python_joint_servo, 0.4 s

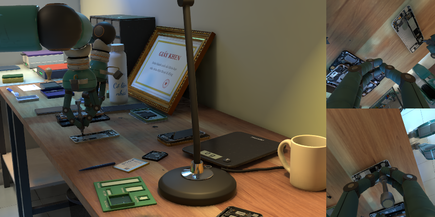R joints 108 53 -80 102 89 -82 -83, 496 -90 58, 0 0 -100, -92 39 0, 3, tips 0 -9 145, 12 9 146, -12 13 145. L joints 107 35 -73 60 -77 93 -90, 562 49 56, -29 -12 -95, -70 -65 29, 0, tips 0 6 145, 12 -4 146, -12 -3 146. Torso joints 382. Base. Camera 172 -1256 391, 43 87 -25, 90 -45 -2
right.servo_j([1.880, 0.917, -1.389, 1.785, 1.557, -1.437, -1.455])
right.gripper.move(0.003)
right.move_thumb(0.000, -0.009, 0.145)
right.move_index(0.012, 0.009, 0.146)
right.move_middle(-0.012, 0.013, 0.145)
left.servo_j([1.862, 0.612, -1.277, 1.042, -1.348, 1.616, -1.578])
left.gripper.move(0.000)
left.move_thumb(0.000, 0.006, 0.145)
left.move_index(0.012, -0.004, 0.146)
left.move_middle(-0.012, -0.003, 0.146)
torso.move(0.382)
base.move(0.000, 0.000, 0.000)

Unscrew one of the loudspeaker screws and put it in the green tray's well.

right.servo_j([1.884, 0.911, -1.395, 1.774, 1.557, -1.431, -2.301])
right.gripper.move(0.000)
right.move_thumb(0.000, 0.012, 0.134)
right.move_index(0.012, -0.002, 0.141)
right.move_middle(-0.012, -0.009, 0.134)
left.servo_j([1.864, 0.614, -1.276, 1.044, -1.347, 1.618, -1.577])
left.move_thumb(0.000, 0.004, 0.144)
left.move_index(0.012, -0.002, 0.145)
left.move_middle(-0.012, -0.002, 0.146)
torso.move(0.381)
